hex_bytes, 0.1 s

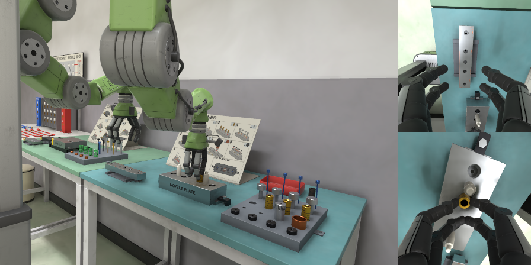R 1 252 879, 0 100 1, -32 1 -95, 15, tips 18 -16 147, 18 15 146, -18 5 143, -18 -5 143. L -293 170 1043, 0 100 0, 63 0 78, 60, tips 18 38 147, 18 -38 147, -18 -38 147, -18 38 147. Base. Camera 299, 1 12 99, 100 -6 0

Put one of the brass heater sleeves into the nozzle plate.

8027FF81C800800800FFF80080080080080080080080080080080080080080080080080080085B800800800800800800800800800800800800800800800
